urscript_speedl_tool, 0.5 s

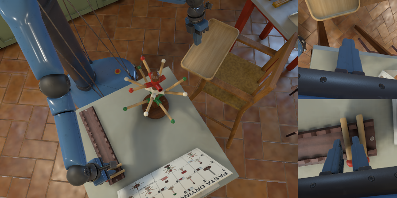R -194 1020 89, 31 94 15, 47 -1 -88, 20. L 201 881 642, 19 95 -23, 58 -30 -76, 0. Base. Camera 1859, -3 93 38, 100 3 0

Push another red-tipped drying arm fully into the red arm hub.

speedl(in_tool([-0.010, 0.000, 0.029, 0.01, -0.01, 0.02]), a=5) # right
rq_move(231) # right
speedl(in_tool([0.000, 0.000, 0.000, 0.00, 0.00, 0.00]), a=5) # left
rq_move(255) # left
set_base([0.000, 0.000, 0.000])
